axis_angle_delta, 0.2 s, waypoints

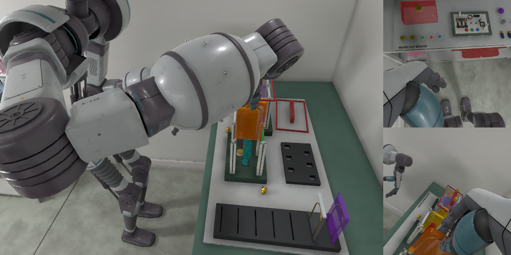R 641 -201 1194, 0 6 -100, -2 100 6, 3, tips 21 46 154, 34 69 154, 9 69 155. L 233 136 786, -56 -50 -66, -69 -15 71, 119, tips 21 14 152, 30 -130 154, 6 -130 154. Base. Camera 600 -828 1635, -17 74 -65, 98 16 -7

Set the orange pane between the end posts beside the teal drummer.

right position: 0.0 -0.1 -0.6; gripper: 0.0; thumb: 0.1 1.8 -0.6; index: -0.2 -0.8 -0.3; middle: -0.1 -0.9 -0.4
left position: 0.0 0.0 0.0
base: 0.0 0.0 0.0
